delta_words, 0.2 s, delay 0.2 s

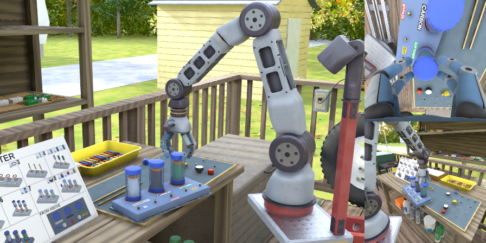R -10 515 1557, 0 100 0, -88 0 47, 51, tips 18 -34 146, 18 33 146, -18 34 146, -18 -33 146. Base. Camera 670, 0 24 97, 100 -1 0

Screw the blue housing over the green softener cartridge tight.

R right 0 ccw 52 open 1t500501500i500500500m500500500r500500500 B500500500
